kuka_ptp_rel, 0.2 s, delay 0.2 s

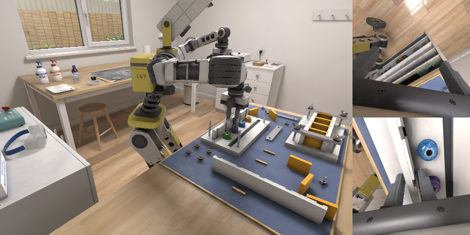R joints 104 43 -109 122 -86 77 21, 359 -145 60, 0 0 -100, 83 -56 0, 26. L joints 113 81 -89 119 105 -109 -44, 330 350 200, 0 0 -100, 100 9 0, 110. Torso joints 372. Base. Camera 207 -981 452, -11 90 -42, 99 13 1

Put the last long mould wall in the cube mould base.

R: PTP_REL {A1 1.18, A2 0.21, A3 0.98, A4 0.12, A5 1.63, A6 1.15, A7 -0.28}
L: PTP_REL {A1 0.01, A2 0.05, A3 0.00, A4 0.03, A5 0.00, A6 0.00, A7 -0.01}
